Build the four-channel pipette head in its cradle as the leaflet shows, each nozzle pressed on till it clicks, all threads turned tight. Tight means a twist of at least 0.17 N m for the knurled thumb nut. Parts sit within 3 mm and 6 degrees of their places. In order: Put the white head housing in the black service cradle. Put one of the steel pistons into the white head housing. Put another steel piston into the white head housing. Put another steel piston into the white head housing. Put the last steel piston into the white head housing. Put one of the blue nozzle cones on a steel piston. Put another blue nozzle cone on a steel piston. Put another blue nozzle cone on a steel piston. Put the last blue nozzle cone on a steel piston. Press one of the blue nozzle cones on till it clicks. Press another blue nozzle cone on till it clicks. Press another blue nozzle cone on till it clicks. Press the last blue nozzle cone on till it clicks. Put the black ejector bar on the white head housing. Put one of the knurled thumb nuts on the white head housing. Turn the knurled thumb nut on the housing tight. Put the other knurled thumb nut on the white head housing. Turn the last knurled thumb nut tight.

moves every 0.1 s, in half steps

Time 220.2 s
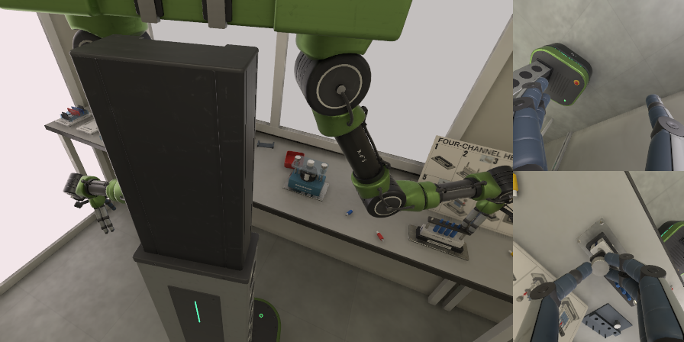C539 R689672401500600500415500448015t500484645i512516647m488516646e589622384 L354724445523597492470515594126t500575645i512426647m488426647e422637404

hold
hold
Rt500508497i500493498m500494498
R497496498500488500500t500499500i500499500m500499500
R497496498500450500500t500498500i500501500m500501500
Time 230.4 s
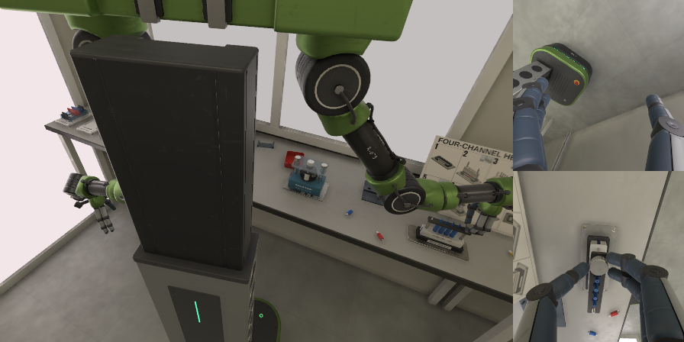C539 R689672401500600499483499401023t500479645i512519647m488520646e599614382 L354724445523597492470515594126t500575645i512426647m488426647e422637404

R498496499502364501500
R496496499502372501500t500499500
R494496501502410501500
R494496501502452501500t500499500
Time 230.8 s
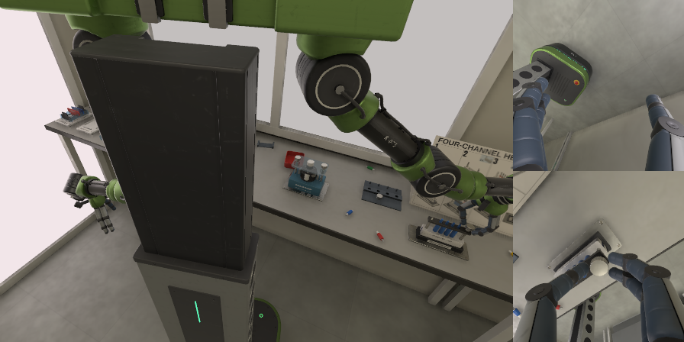C539 R689671401500600500556500417026t500478645i512521647m488521646e613599383 L354723445523597492470515594126t500575645i512426647m488426647e422637404

hold
hold
hold
hold
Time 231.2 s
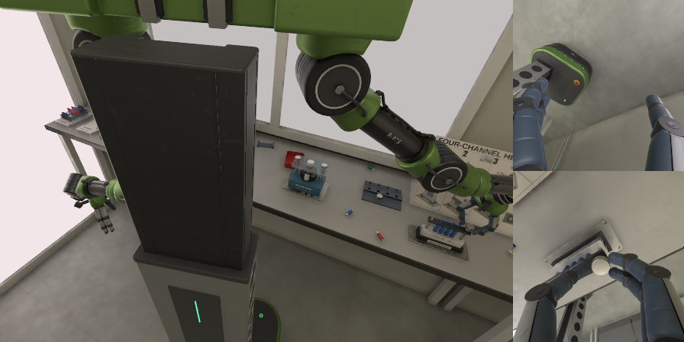C539 R688671401500600500561500421026t500478645i512521647m488521646e615597383 L354724445523597492470515594126t500575645i512426647m488426647e422637404

hold
R500498497
R501498498
hold
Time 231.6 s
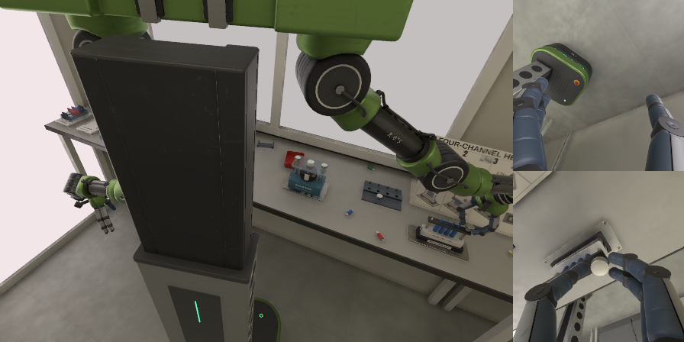C539 R689671401500600500561500421026t500478645i512521647m488521646e615596383 L354724445523597492470515594126t500575645i512426647m488426647e422637404

R500498497
hold
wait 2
R498498499500502500500t500505500i500494500m500495500
R498498499500504500500
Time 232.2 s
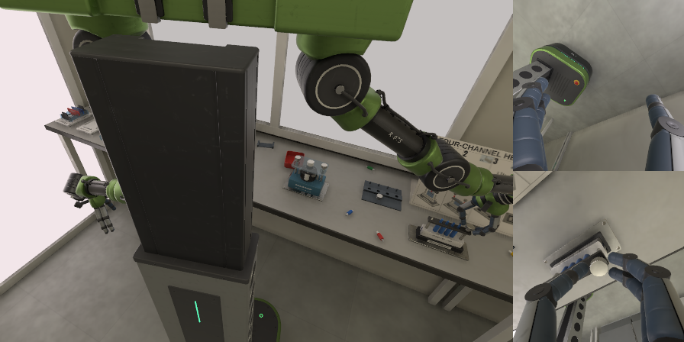C539 R689672401500600500561500420025t500479645i512520647m488520646e615596383 L354724445523597492470515594126t500575645i512426647m488426647e422637404

R498498499500506500500i500494500
R497498498500506500500t500499500i500494500m500495500
R497498498500506500500t500501500i500498500m500499500
R497498498500514500500t500508498i500495498m500496499
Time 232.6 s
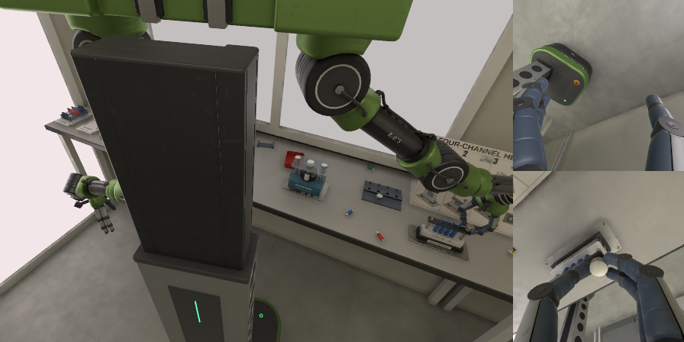C539 R689672401500600500558500418019t500480646i512515648m488516647e615597383 L354724445523597492470515594126t500575645i512426647m488426647e422637404

R498500499500548500500t500514495i500491496m500493497
R498500499498590499500
R498498499500620497500i500490496m500491497
R498498499501632498500t500513495i500489496m500491497
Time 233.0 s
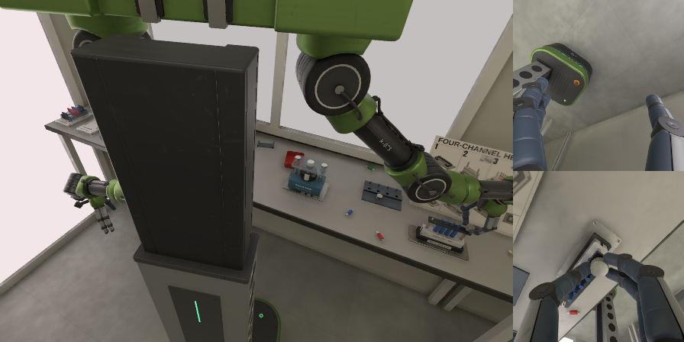C539 R689672401500600499519499402015t500482645i512515647m488516646e607607382 L354724445523597492470515594126t500575645i512426647m488426647e422637404

R498498499501634498500t500515494i500488495m500489496
R498498499501636498500t500516494i500487495m500488496
R498498499501634498500
R498498499501628498500
